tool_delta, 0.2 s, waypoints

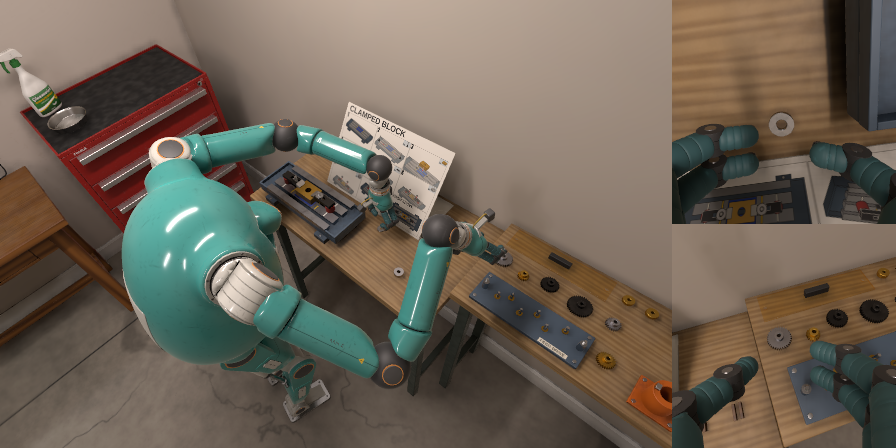R 279 836 580, 61 72 34, 49 0 -87, 41, tips 0 -30 145, 12 29 146, -12 29 147. L 30 1021 825, -1 100 1, -55 -1 83, 36, tips 0 27 129, 12 -26 130, -12 -26 130. Base. Camera 1066, -9 78 62, 99 11 0

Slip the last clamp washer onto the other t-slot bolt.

R500500500500500500501t500499500i500500500m500500500 L500500504500500500501t500500500i500500500m500500500 B500500500
